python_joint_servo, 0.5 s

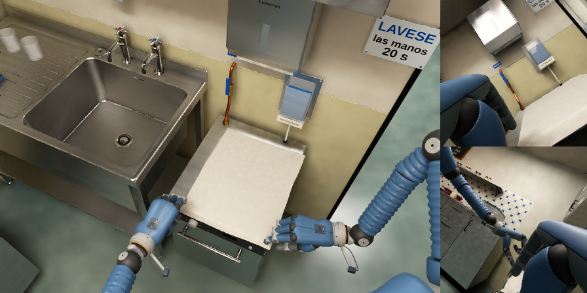R joints 126 20 16 143 -58 65 -26, 436 22 31, 31 61 -73, 33 66 68, 25, tips 26 40 198, 28 110 200, 11 70 119, -18 65 106. L joints 90 78 71 108 -158 15 58, 693 322 36, 48 -48 -73, -52 52 -68, 25, tips 26 -40 198, 28 -110 200, 11 -70 120, -18 -64 106. Torso joints 12. Camera 29 428 1335, 56 -23 -80, -35 -94 2
right.servo_j([2.203, 0.343, 0.285, 2.502, -1.007, 1.130, -0.456])
right.gripper.move(0.025)
right.move_thumb(0.026, 0.040, 0.198)
right.move_index(0.028, 0.110, 0.200)
right.move_middle(0.011, 0.070, 0.119)
right.move_ring(-0.018, 0.065, 0.106)
left.servo_j([1.573, 1.361, 1.247, 1.892, -2.750, 0.259, 1.014])
left.gripper.move(0.025)
left.move_thumb(0.026, -0.040, 0.198)
left.move_index(0.028, -0.110, 0.200)
left.move_middle(0.011, -0.070, 0.120)
left.move_ring(-0.018, -0.064, 0.106)
torso.move(0.012)

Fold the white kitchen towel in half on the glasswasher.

right.servo_j([2.176, 0.355, 0.292, 2.482, -1.020, 1.124, -0.413])
right.move_middle(0.011, 0.071, 0.119)
right.move_ring(-0.018, 0.065, 0.107)
left.servo_j([1.507, 1.349, 1.297, 1.881, -2.686, 0.268, 0.940])
left.gripper.move(0.030)
left.move_thumb(0.026, -0.035, 0.198)
left.move_index(0.027, -0.114, 0.200)
left.move_middle(0.010, -0.070, 0.120)
